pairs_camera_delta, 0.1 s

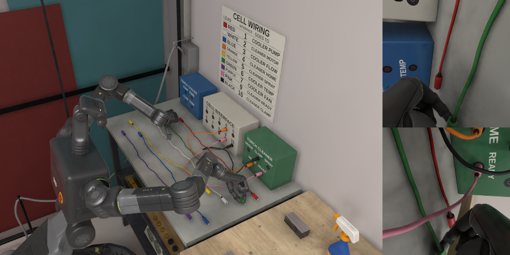R 217 306 1622, 33 94 -10, 89 -27 37, 2, tips 15 34 124, 17 58 126, 7 44 73, -10 40 65, -21 39 59. L -130 -22 2074, -37 22 90, -85 30 -42, 1, tips 15 -35 123, 17 -58 125, 6 -43 71, -10 -40 63, -21 -39 56. Base. Camera 1215, 0 -81 -59

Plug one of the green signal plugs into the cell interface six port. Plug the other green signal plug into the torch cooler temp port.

R: position x=-3 y=-29 z=-11 rotation rx=+0.7 ry=-3.9 rz=-2.5 grip=-2 thumb thumb_x=+3 thumb_y=+27 thumb_z=-12 index index_x=+4 index_y=-26 index_z=-13 middle middle_x=+0 middle_y=+0 middle_z=-3 ring ring_x=+0 ring_y=+0 ring_z=-3 little little_x=+1 little_y=+1 little_z=-2 | L: position x=+1 y=-14 z=-9 rotation rx=+0.1 ry=+3.7 rz=+2.7 grip=-1 thumb thumb_x=+3 thumb_y=-20 thumb_z=-8 index index_x=+4 index_y=+24 index_z=-10 middle middle_x=+0 middle_y=+0 middle_z=-2 ring ring_x=+0 ring_y=+0 ring_z=-2 little little_x=+0 little_y=-1 little_z=-2 | base forward=+0 left=+0 turn_left=+0.0
